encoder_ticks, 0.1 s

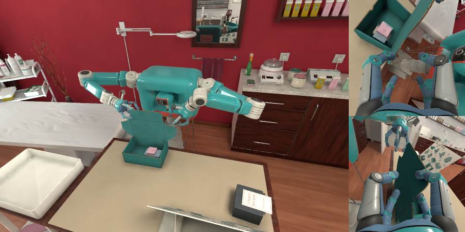R joints 68 85 -67 138 -28 13 -127, 353 -101 258, 16 95 -26, 86 -27 -44, 52, tips 0 -32 123, 31 0 123, 0 33 123, -32 0 123. L joints 63 72 -37 131 -63 70 -23, 323 146 239, -8 -62 -78, -8 -78 62, 66, tips 0 40 123, 39 0 123, 0 -39 123, -40 0 123. Torso joints 396. Base. Camera 1104 427 817, -78 -29 -56, -33 94 -4
2823,3016,1285,3616,1726,2196,608,52,0,-32,123,31,0,123,0,33,123,-32,0,123,2761,2864,1632,3538,1330,2850,1782,66,0,40,123,39,0,123,0,-39,123,-40,0,123,396,0,0,2048

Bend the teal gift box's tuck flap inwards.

2922,2998,1210,3559,1768,2258,764,50,0,-32,123,32,0,123,0,32,124,-32,0,124,2761,2864,1632,3538,1330,2850,1782,66,0,39,123,40,0,123,0,-39,123,-40,0,123,396,0,0,2048
